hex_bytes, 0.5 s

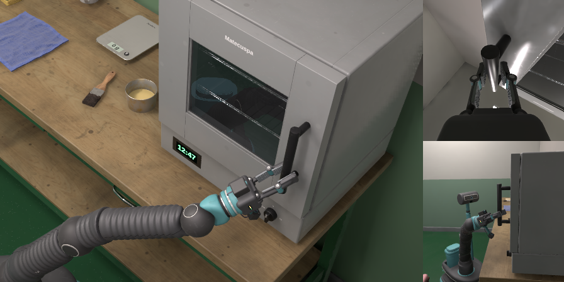R 237 1066 934, 85 -45 27, -31 0 95, 28. Camera 2202, 4 72 69, 100 -6 0

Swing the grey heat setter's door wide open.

7F67F17E27F28107FFFF6
